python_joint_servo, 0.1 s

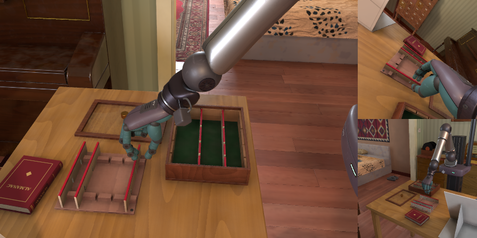R joints -7 35 -1 109 -22 -4 21, 585 77 78, 5 1 -100, 99 13 5, 13, tips 15 33 124, 24 61 125, 7 61 125, -10 41 66, -22 39 59. Torso joints 660. Camera 392 621 589, 16 -79 -59, -98 -21 1
arm.servo_j([-0.115, 0.604, -0.010, 1.907, -0.385, -0.069, 0.375])
arm.gripper.move(0.013)
arm.move_thumb(0.015, 0.033, 0.124)
arm.move_index(0.024, 0.061, 0.125)
arm.move_middle(0.007, 0.061, 0.125)
arm.move_ring(-0.010, 0.041, 0.066)
arm.move_little(-0.022, 0.039, 0.059)
torso.move(0.660)

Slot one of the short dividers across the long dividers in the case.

arm.servo_j([-0.189, 0.644, -0.051, 1.850, -0.351, -0.054, 0.388])
arm.gripper.move(0.014)
arm.move_index(0.023, 0.060, 0.125)
arm.move_middle(0.007, 0.062, 0.125)
arm.move_ring(-0.010, 0.040, 0.066)
